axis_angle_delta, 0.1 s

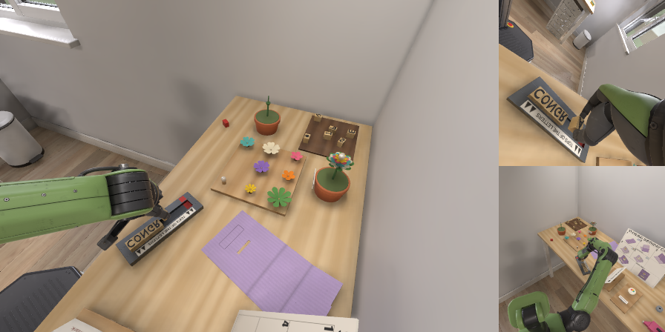R 538 -441 62, 31 -14 -94, 11 99 -11, 11, tips 15 28 124, 15 65 125, 6 44 65, -10 42 57. Base. Camera 416 -800 565, 54 40 -74, 59 -81 -1

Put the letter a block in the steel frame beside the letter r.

position: -0.1 0.0 -0.4; gripper: 0.0; thumb: 0.0 0.6 -0.1; index: 0.1 -0.7 -0.2; middle: 0.0 0.0 0.0; ring: 0.0 0.0 0.0
base: 0.0 0.0 0.0
